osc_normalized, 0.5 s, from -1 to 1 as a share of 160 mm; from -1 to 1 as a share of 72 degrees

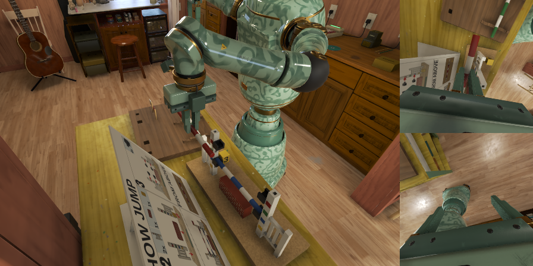R 337 -237 286, 0 0 -100, 0 -100 0, 110. L 558 439 205, 0 -2 -100, -99 -15 0, 11. Base. Camera 675 860 559, -24 -72 -65, -95 32 -1

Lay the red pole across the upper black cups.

[0.000, 0.000, 0.000, 0.000, 0.000, 0.000, -1.00, -0.340, 0.586, 0.105, 0.002, 0.002, 0.022, 0.99, 0.000, 0.000, 0.000]
